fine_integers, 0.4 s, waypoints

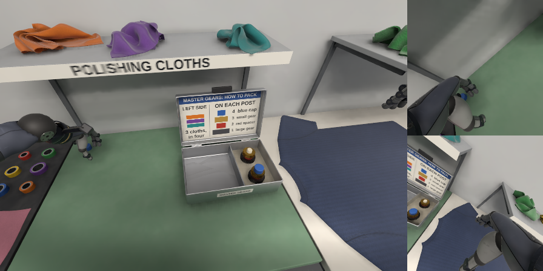R 428 -435 338, 0 0 -100, 100 0 0, 96, tips 15 -12 123, 21 106 124, 4 106 125, -13 107 122, -28 104 102. L 574 405 84, -1 -1 -100, -100 -7 1, 50, tips 15 -14 124, 24 -80 125, 6 -80 125, -10 -40 66, -22 -39 59. Head 0 43. Camera 133 0 568, 73 0 -68, 0 -100 0
42824,-43498,33831,22220,22207,8,9600,1494,-1204,12306,2111,10565,12424,395,10633,12532,-1254,10668,12163,-2815,10435,10223,57420,40471,8381,22923,-21344,2,5035,1484,-1426,12424,2362,-7953,12512,609,-7968,12492,-1008,-4029,6638,-2162,-3926,5930,1,7498

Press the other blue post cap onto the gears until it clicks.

42814,-43513,33818,22226,22212,6,9600,1492,-1200,12307,2112,10562,12425,393,10631,12533,-1256,10666,12164,-2816,10434,10224,65632,49577,4865,24695,-19428,4,5048,1488,-1369,12432,2369,-7902,12524,606,-7974,12488,-1012,-3990,6625,-2100,-3945,5920,-1,7497
